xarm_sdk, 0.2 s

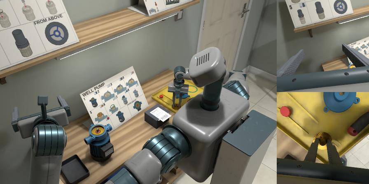R 494 -402 825, 0 0 -100, -82 -57 0, 27. L 411 479 1396, 92 -26 -28, -28 -96 -3, 128. Base. Camera -288 668 1939, 58 -54 -61, -68 -73 -1
right.set_servo_cartesian([494.5, -402.2, 824.8, 179.9, -0.1, -55.5])
right.set_gripper_position(182)
left.set_servo_cartesian([411.2, 479.0, 1396.2, -173.8, -73.4, -22.3])
left.set_gripper_position(850)
base.move(0.0, 0.0, 0.0)

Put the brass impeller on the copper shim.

right.set_servo_cartesian([494.9, -402.2, 825.1, 179.9, -0.3, -55.5])
right.set_gripper_position(110)
left.set_servo_cartesian([411.1, 478.9, 1396.3, -173.6, -73.5, -22.5])
base.move(0.0, -0.1, 0.0)
